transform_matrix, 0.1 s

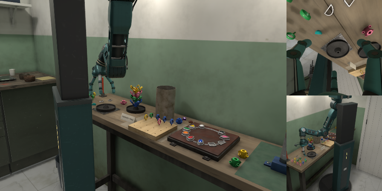R 99 380 943, -1 -28 -96, 67 -72 20, 135, tips 0 -76 153, 66 38 153, -66 38 153. Base. Camera -209 -783 1254, 43 86 -27, 90 -44 3
matrix: 0.745 0.667 -0.011 0.099 0.638 -0.717 -0.280 0.380 -0.195 0.201 -0.960 0.943; gripper: 0.135; thumb: 0.000 -0.076 0.153; index: 0.066 0.038 0.153; middle: -0.066 0.038 0.153
base: 0.000 0.000 0.000

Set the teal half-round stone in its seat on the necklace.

matrix: 0.482 0.876 -0.005 0.094 0.866 -0.477 -0.152 0.387 -0.136 0.069 -0.988 0.943; gripper: 0.120; thumb: 0.000 -0.069 0.152; index: 0.057 0.033 0.152; middle: -0.058 0.033 0.152
